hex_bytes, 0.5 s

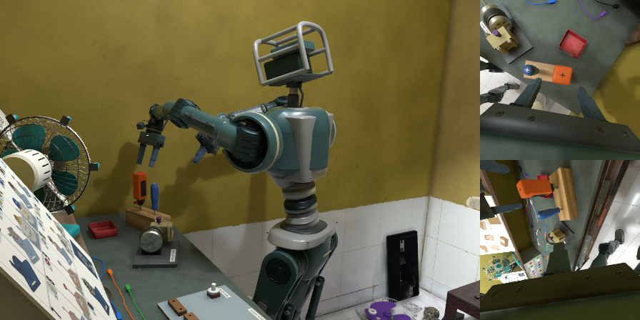R -168 326 1659, -46 71 -54, 45 71 55, 0. L -368 337 1629, -21 94 -25, -75 1 66, 70. Base. Camera 1440, 1 19 98, 100 -3 0

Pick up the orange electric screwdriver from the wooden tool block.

800800800800800800FF378782B8EF80E8127985D1800800800
